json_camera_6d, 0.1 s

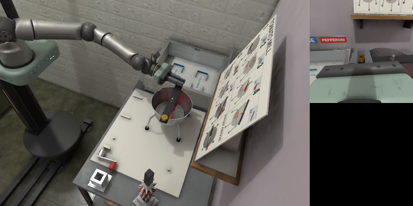R 122 -95 1019, 88 43 -19, -44 61 -66, 15. Base. Camera 918, 7 -63 -78
{"arm": {"position": [0.122, -0.095, 1.019], "rotation": [0.175, -0.666, -0.725, -0.439, 0.606, -0.663], "gripper": 0.015}, "base": [0.000, 0.000, 0.000]}

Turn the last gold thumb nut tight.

{"arm": {"position": [0.144, -0.080, 1.020], "rotation": [0.189, -0.674, -0.714, -0.436, 0.594, -0.676], "gripper": 0.016}, "base": [0.000, 0.000, 0.000]}
